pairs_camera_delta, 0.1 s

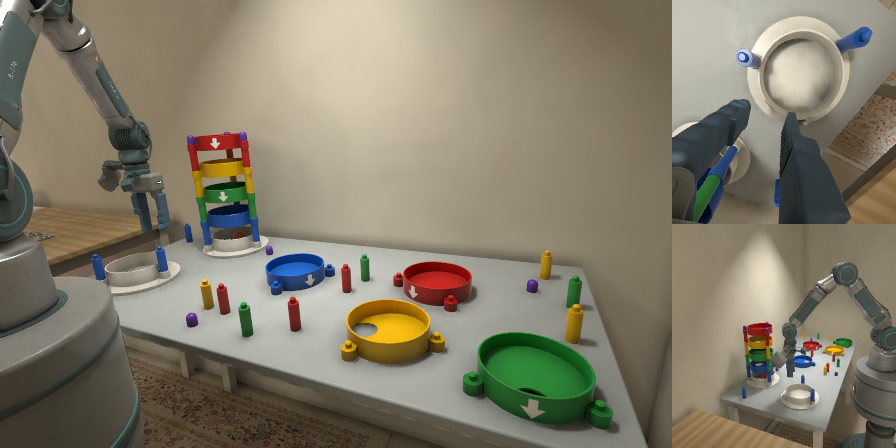R -523 8 1036, 6 96 28, -98 -1 22, 42. Base. Camera 397, -6 -96 -28

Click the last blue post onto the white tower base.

position x=-22 y=-12 z=+57 rotation rx=-0.3 ry=-4.0 rz=-0.9 | base forward=+0 left=+0 turn_left=+0.0
